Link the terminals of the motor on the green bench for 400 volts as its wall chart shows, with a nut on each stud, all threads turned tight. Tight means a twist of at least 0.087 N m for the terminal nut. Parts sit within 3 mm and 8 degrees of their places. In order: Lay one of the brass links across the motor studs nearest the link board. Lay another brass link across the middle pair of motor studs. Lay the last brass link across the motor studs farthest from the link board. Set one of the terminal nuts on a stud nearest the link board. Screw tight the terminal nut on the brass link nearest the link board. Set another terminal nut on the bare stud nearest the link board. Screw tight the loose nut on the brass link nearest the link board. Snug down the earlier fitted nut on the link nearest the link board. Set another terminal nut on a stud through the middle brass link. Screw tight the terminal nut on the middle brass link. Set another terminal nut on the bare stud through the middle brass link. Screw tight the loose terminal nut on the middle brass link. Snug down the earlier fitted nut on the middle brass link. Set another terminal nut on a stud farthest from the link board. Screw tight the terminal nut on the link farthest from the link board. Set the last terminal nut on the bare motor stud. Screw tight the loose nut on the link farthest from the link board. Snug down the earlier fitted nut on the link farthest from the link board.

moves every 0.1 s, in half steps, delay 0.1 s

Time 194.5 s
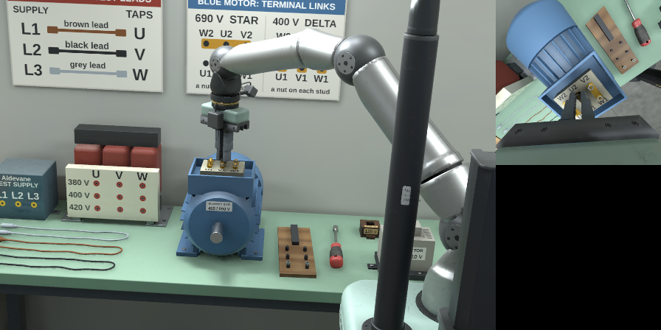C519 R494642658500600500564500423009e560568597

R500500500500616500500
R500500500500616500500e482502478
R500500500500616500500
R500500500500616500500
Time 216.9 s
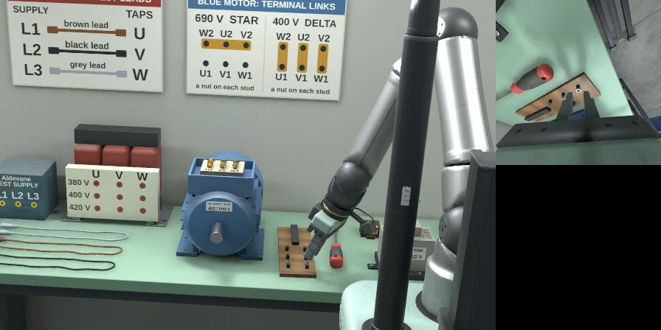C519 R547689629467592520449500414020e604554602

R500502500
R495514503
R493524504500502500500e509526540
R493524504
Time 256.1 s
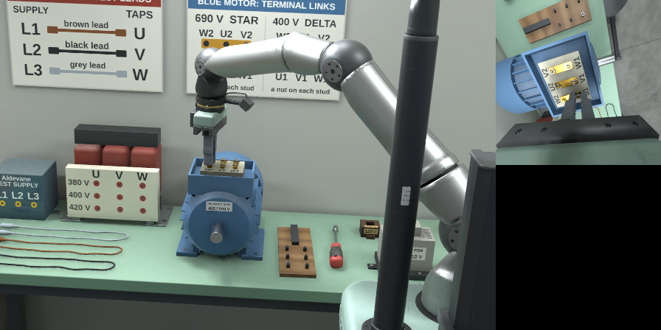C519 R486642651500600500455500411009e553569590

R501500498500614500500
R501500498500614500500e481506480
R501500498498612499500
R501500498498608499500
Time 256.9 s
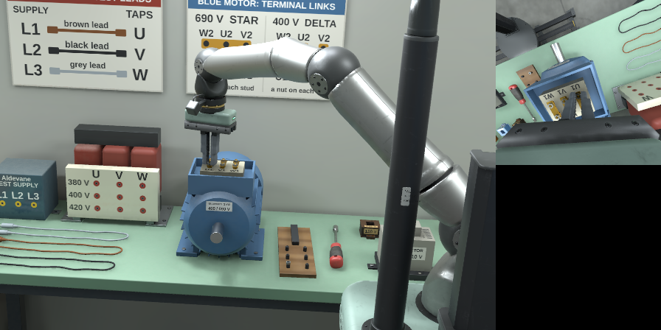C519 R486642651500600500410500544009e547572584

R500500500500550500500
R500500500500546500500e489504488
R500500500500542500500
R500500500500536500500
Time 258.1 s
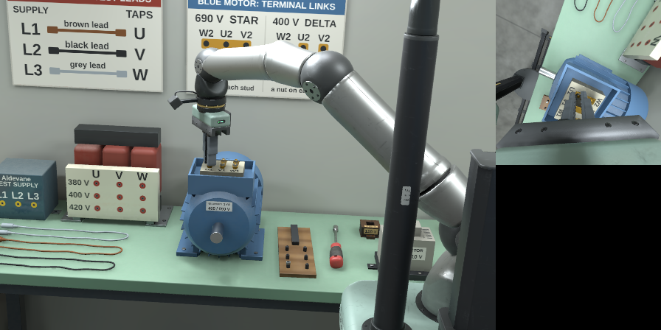C519 R486642651500600500456500590009e544573581

R500500500500516500500
hold
hold
R500500500500512500500
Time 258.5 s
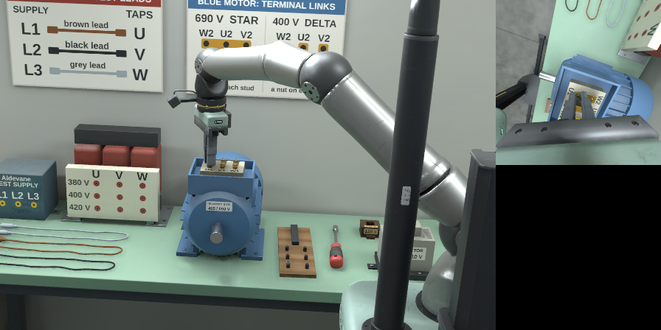C519 R487642651500600500464500593009e544573581

R500500500500520500500
R500500500500520500500
R500500500500516500500
hold
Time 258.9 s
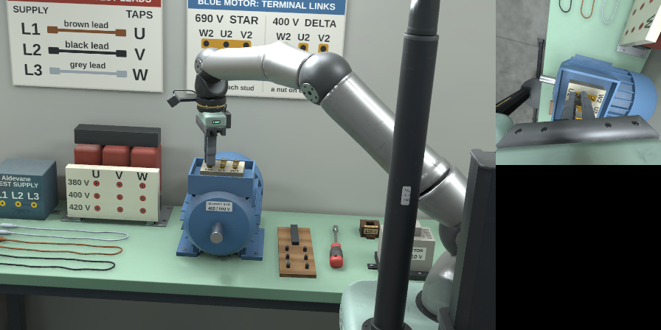C519 R486642651500600500476500597010e543574581

hold
R500500500500502500510
R500500500500502500507
hold
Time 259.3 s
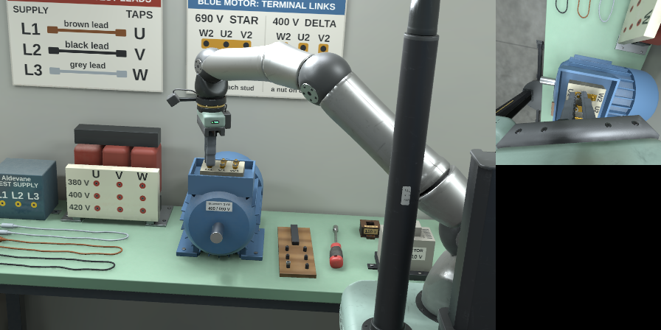C519 R486642651500600500478500598017e543574580

hold
hold
hold
R507482498501496498500
R517468492501488498500
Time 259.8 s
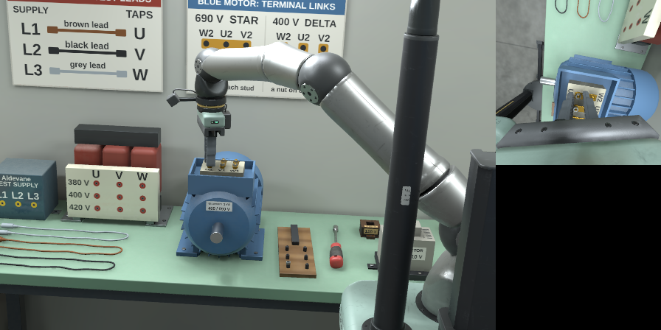C519 R487641650501600500477500597017e543573580

R542470479501468496500
R567484470502446492503
R589498460507424490500
R600514457510406486500
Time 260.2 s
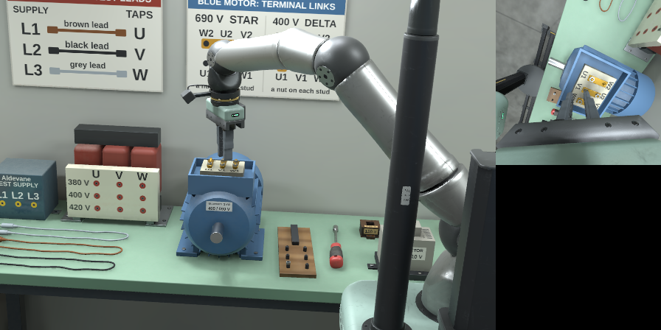C519 R501637644505600504441499581020e554561572

R597526455512400487500e580434447
R589536460515398490500
R582548464517398492500
R574558468516398496500
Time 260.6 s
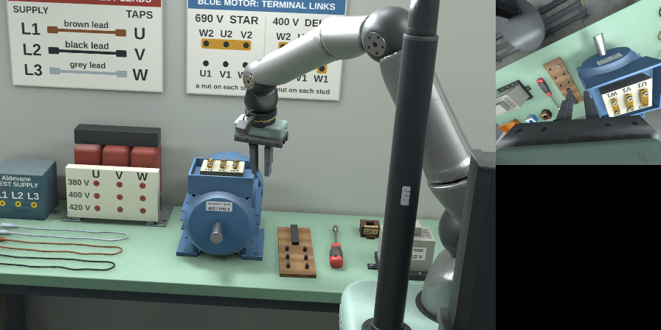C519 R523647635500598522400499506020e573547563

R562570473515400500500
R554576474516404503500
R536566484512426503500
R519550493507452504500
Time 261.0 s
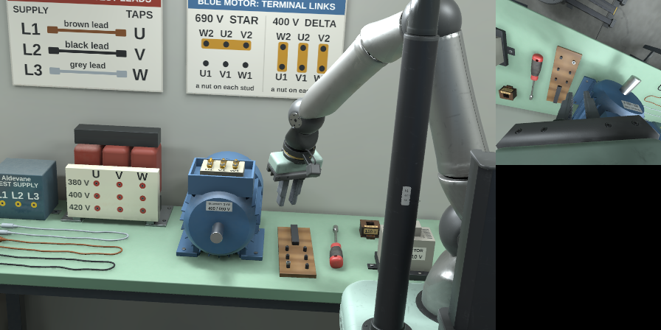C519 R533661630484595526414500449020e585543565

R509544497505462504500
R510544495503462503500
R510544495503464503500
R509548497505466504500
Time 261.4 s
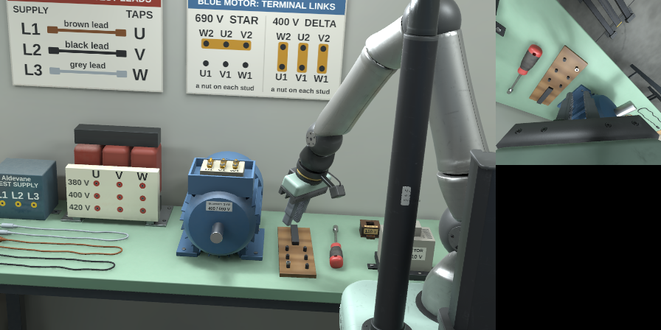C519 R535672629473593523435500424020e587544573

R507554498503470503500
R504558499503472503500
R502554499501480502500
R500542500
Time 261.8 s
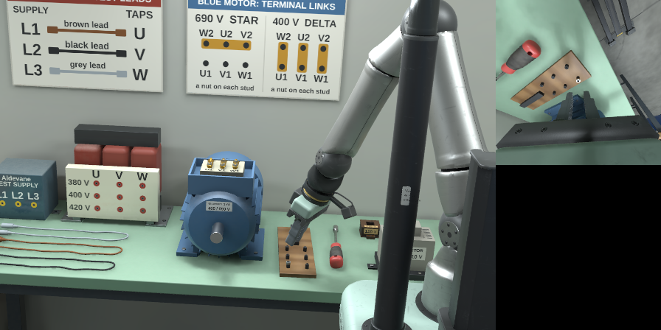C519 R536683629468593520448500414020e590549590

R498530499499498502500
R498520499
R502514501
R500508500
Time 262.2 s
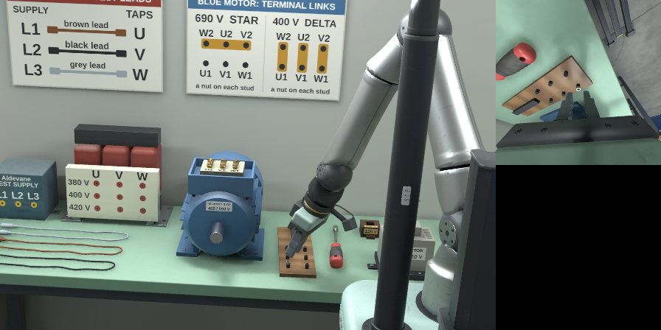C519 R536688629467592520449500414020e590553596

R500504500
R500502500
R500502500
hold
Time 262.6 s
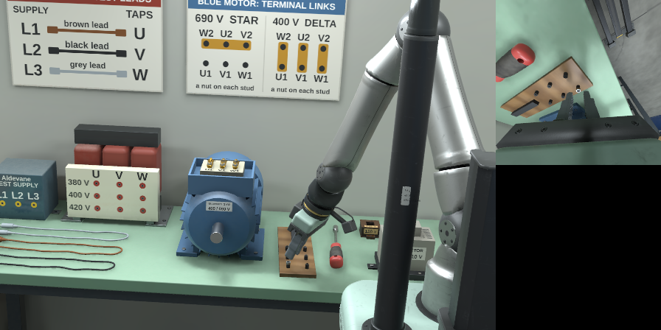C519 R536689629467592519449500414020e590553597

hold
R498502499
R495514503
R492524506
R490524505
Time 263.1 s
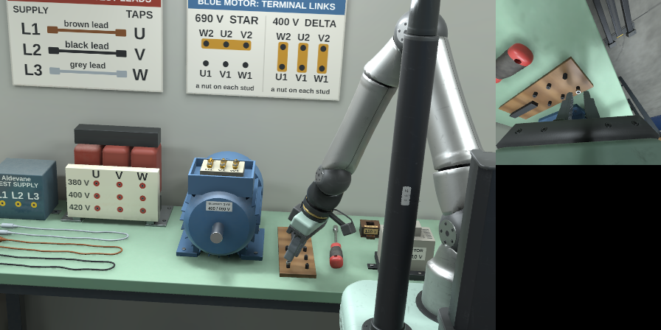C519 R535692629467592519449500414020e588555600

R493518504
R498510501
R499506502
hold
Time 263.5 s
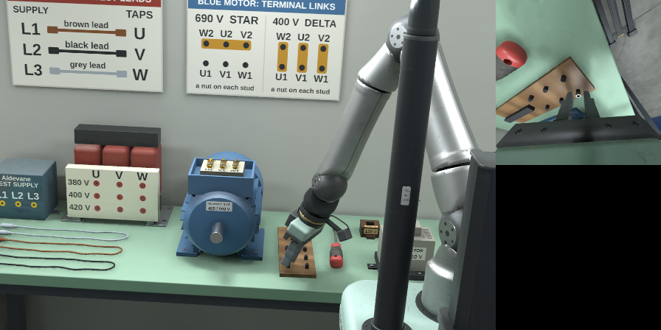C519 R534694630467592519449500414020e586557602

R499502502
R500502500500500500480
hold
R500500500
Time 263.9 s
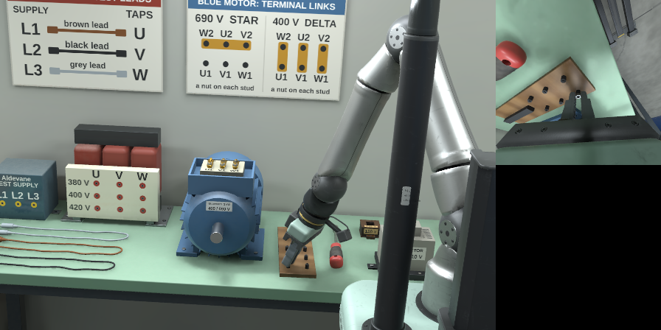C519 R534695630467592519449500414009e586558603

hold
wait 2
R500476500
R498448499
R498416501500498500500
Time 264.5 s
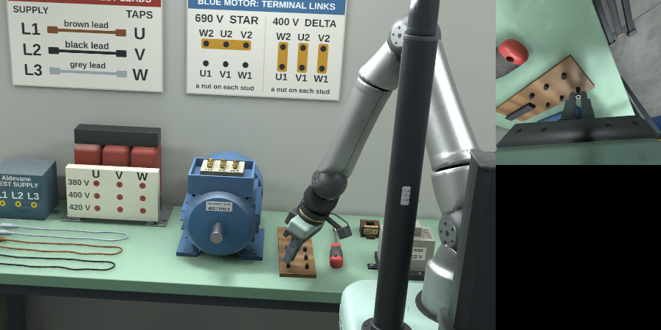C519 R534689630467592519449500414009e588554597

R494392505500496500500e521444394
R488378507500494500500e520450389
R474374511500492500500e525464407
R461378526501492498500
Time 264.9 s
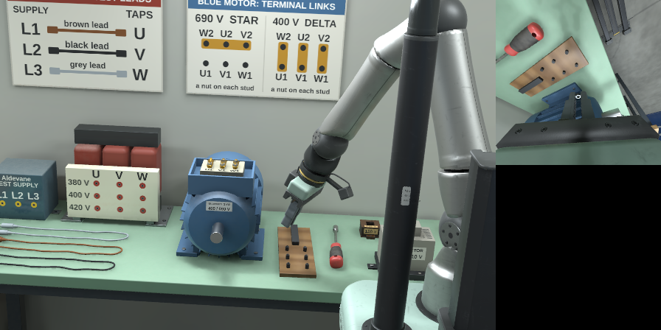C519 R531663632466592518453500412009e593543575

R444388534500492500500
R426404545500492500500
R413418554500490500500
R401436559500490500500
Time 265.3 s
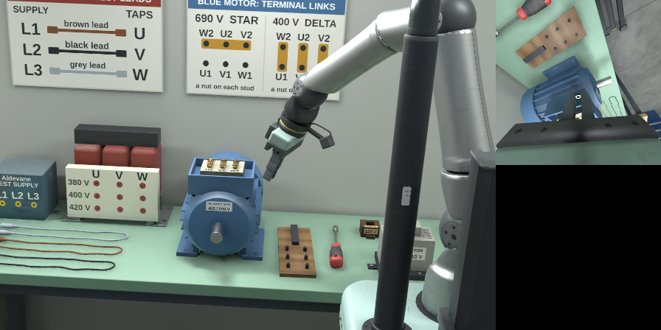C519 R515641641466593516459500409009e591544574

R396454561499492502500
R396476561501494502500
R404492557502496501500
R429508544502496501500
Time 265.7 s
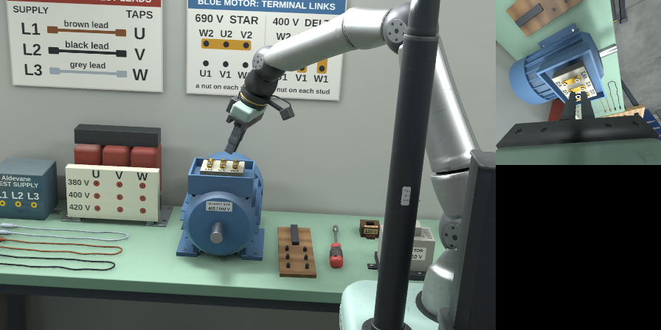C519 R491634655465593514464500407009e577553587

R454518528
R477518514
R490518505
R498512501
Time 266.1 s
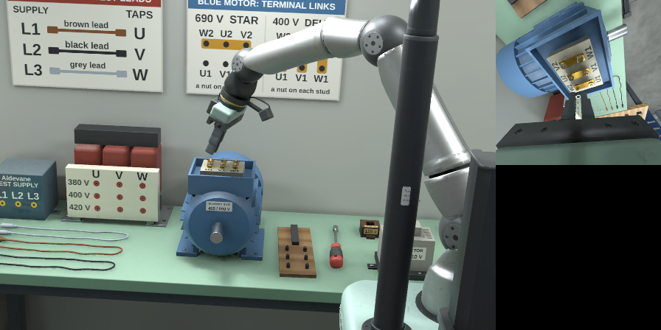C519 R486638658464592514465500407009e572557592

R500508500
hold
R500504500
hold
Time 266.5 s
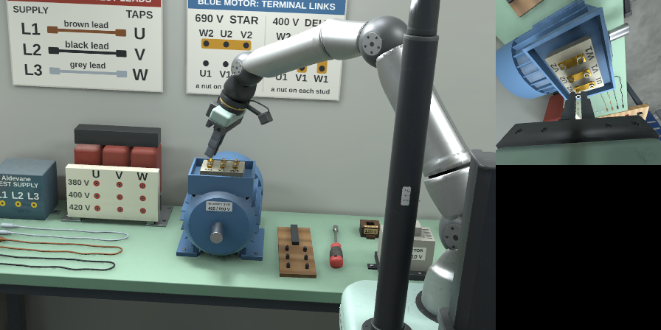C519 R486639658464592514465500407009e571558592

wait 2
R501502502
R501506502
R502508501
R500506500
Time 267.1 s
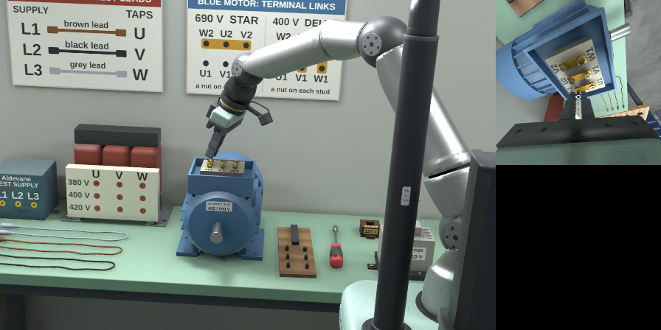C519 R486640658464592514465500406009e571558593

R500504500
R500504500
R502504501
hold
